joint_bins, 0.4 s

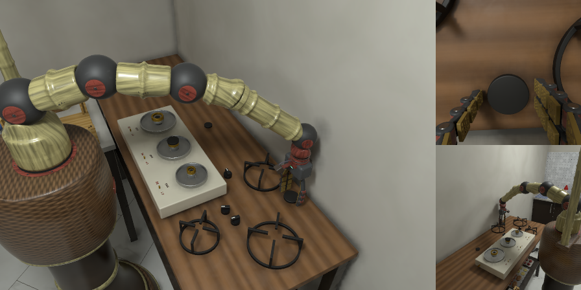R joints 10 74 14 39 0 53 -21, 822 -138 26, 0 0 -100, -19 98 1, 72. Torso joints 410. Base. Camera 339 -890 1008, 20 73 -66, 96 -27 -1

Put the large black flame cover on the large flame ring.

128 128 128 128 128 128 128 85 128 128 128 128
